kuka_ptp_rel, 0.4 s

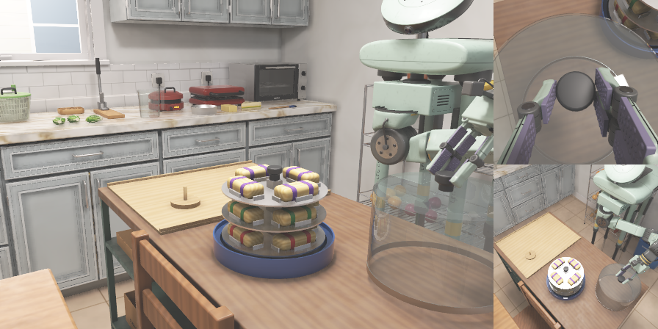R joints -103 95 55 87 66 92 27, 592 405 210, 57 -21 -79, -34 -94 0, 39. Torso joints 586. Base. Camera 1287 826 417, -53 -81 -26, -84 55 0

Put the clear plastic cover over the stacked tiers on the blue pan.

PTP_REL {A1 4.61, A2 9.24, A3 -3.69, A4 -12.42, A5 -3.77, A6 6.18, A7 0.51}
GRIP(28.6)
